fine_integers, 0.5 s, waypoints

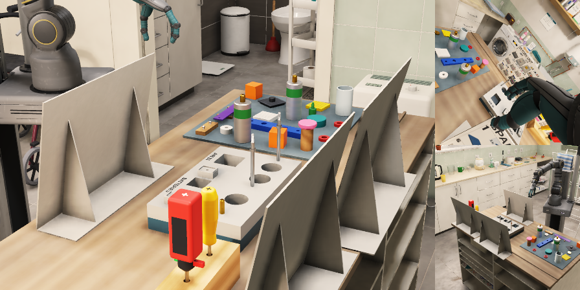R 372 -172 325, -1 0 -100, 98 -20 -1, 54, tips 13 9 105, 18 73 106, 3 78 105. Base. Camera 647 -1661 689, -9 92 -39, 100 9 -1
37194,-17193,32481,-24324,-19852,137,5384,1318,937,10545,1770,7326,10638,348,7836,10510,0,0,0

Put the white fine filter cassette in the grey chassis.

48547,-3797,20681,-26074,-17572,-1,6690,1318,-63,10445,1770,7926,10538,348,7936,10510,-1,0,0
